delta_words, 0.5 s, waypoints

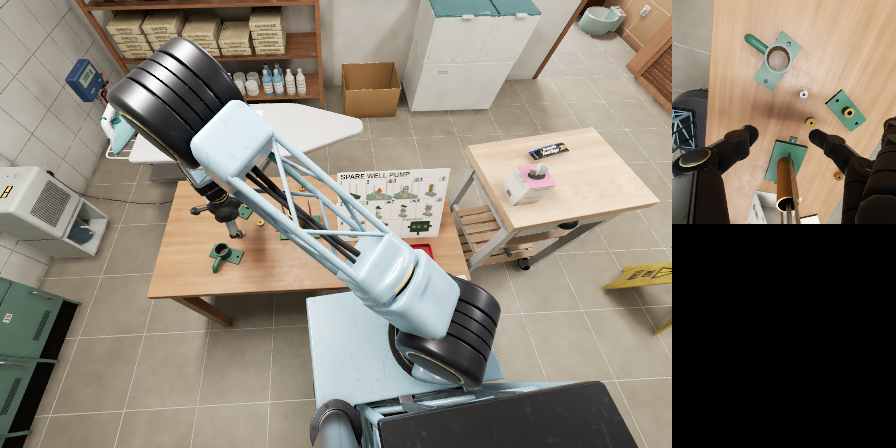R -356 894 509, 0 100 4, -27 -4 96, 68, tips 0 -47 176, 30 124 157, 0 44 178, -30 124 157. Base. Camera 1882, 0 87 49, 100 0 0

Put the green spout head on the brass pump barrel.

R left 97 down 104 near 40 tipnear 1 ccw 6 open 1t500500500i500500500m500500500r500499501 B500500500
